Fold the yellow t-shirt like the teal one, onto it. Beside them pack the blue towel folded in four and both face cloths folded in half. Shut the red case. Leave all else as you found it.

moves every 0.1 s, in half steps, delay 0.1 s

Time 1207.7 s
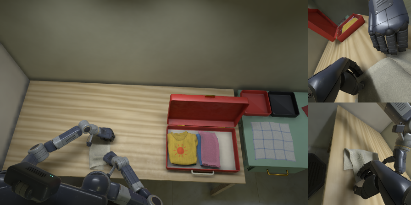C562 R431912356500600500419500558029t515525625i521569625m504569625r487570622l472572609e499843283 L424912396501600500400501498019t515469624i521434625m504435625r487440621l472437609e333860356

L497510497
Ri500501500m500502501
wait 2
Rt500504499i500499500m500500501r500494500l500494500 Lr500499500
Rt501508499i500497500m500499500 Lt500503501r500497500l500497500
Rt500501500i500501500m501500500 L495508498i500501501r500495500l500495500
Rt500506498i500497499m500498499r500498500l500498500
Rt499498500i500498500m500498500r500502500l500501500 Lt500504501
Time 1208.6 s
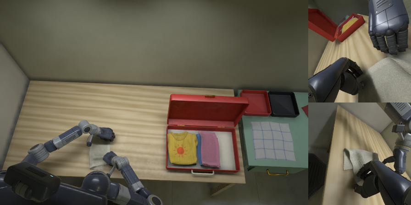C562 R431912356500600500419500558024t515529624i521568625m504568625r487564622l472566609e499843283 L424912396500600500400500498019t515468624i521434626m504435625r487436621l472434609e333860356

Rt500504499i500498500m500499500r500499500l500499500 Li500501500
R499504498t501509498i500495499m500498500 Lt500505501m500499501
Rt501515496i500493498m500497499 Li500501499
R501502497t500495502i500502501m500501501l500499500 Lt501500500i500503499r500506500l500506500
Rt500499500i500499500m500499500r500498500l500498500 Lt501495499i500505499m500501500
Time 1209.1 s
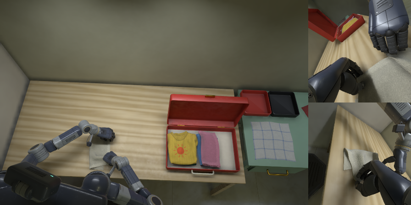C562 R431912356500600500419500558008t516541621i521562624m504565624r487563622l472565609e499843283 L424912396501600500400501498018t515469624i521436625m504436625r487435621l472433609e333860356

R501504497t501507498i500494499m500496500l500498500 L495510498t501491498i500506499
Rt501513496r500498500l500498500 Lt501489497i500506498m500502499
Rt501515495i500492498m500495499 Lt502485495i500507498m500503499r500501500l500501500
Rt501508497m500496499r500498500l500498500 Lt501489496i500506498m500503499r500501500l500501500
Rt501506497i499494498m500496499r500497500l500497500 Lt502485494i499509497m500504499l500501500
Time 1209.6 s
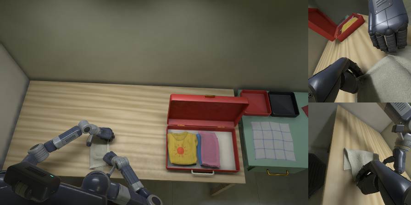C562 R431912356500600500419500558000t516548619i521558623m504561624r487561622l472563609e499843283 L423913396500600500400500498004t516459621i521442624m504438624r487441621l472439609e333860356

R501504497t501504499 Lt502485494m500504499r500501500l500501500
Rt500502499i500495498m500498500 L498506496r500501500l500501500
Rt501501500i500496499r500498500l500499500 Lt502487495r500502500l500502500
R501504497t500500501m500500501l500499500 L499508498t502489496i500508498
R501506497t500498501i500498500m500501501 Lt501490497
Rt500497501r500499500l500498500 Lt501492497i500507498m500501500r500501500
Rt500496502i500499500 Lt501493498i500506499l500501500
R501504497t501500501i500498500m500500501 Lt501490496i500508498m500502500r500501500
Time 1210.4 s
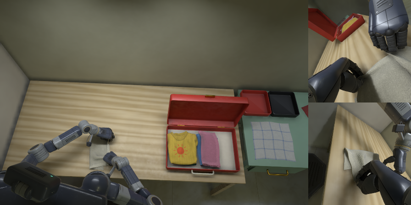C562 R431912356500600500419500559000t515546620i521557624m504558623r487556622l472558609e499843283 L423913396500600500400500498002t516459622i521442624m504441624r487444621l472441609e333860356

Rt501505498i500496499m500499500 L498508496t501489496
Rt502513494i499492497m500497499r500499500 Lt502481492i499512496m500505499r500501500l501501500
Ri499492497m500497499l501499500 L497508497i499512495m500505498
Rt503517492i499488496m500496499 Lt503476489i499515494m500506498r500501500l500502500
Rt504517491i500487495 Lt503475488i500516494r500501500
Rt504518491i500486495m500496499r500499500l500499500 Lm501506498r500501500
Ri499486494r500498500 Lt503475487i499517493r500502500l500501500
Rm501496498l500499500 L498508496i498518493m500506497l500501500
Rt504517491i498485494m501496498l500499500 Ll500501500
